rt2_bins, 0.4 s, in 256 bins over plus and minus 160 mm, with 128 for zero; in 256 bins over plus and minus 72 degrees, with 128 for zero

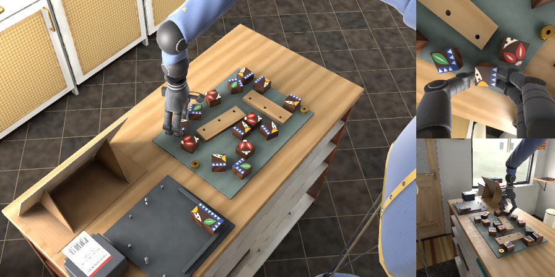R 770 -261 50, 0 0 -100, -1 100 0, 39, tips 0 -31 176, 15 31 178, -15 31 178. Base. Camera 396 609 1189, 18 -58 -79, -95 -31 1

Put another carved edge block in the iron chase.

0 121 141 165 128 128 134 215 128 127 128 128 129 129 128 129 128 128 128 128
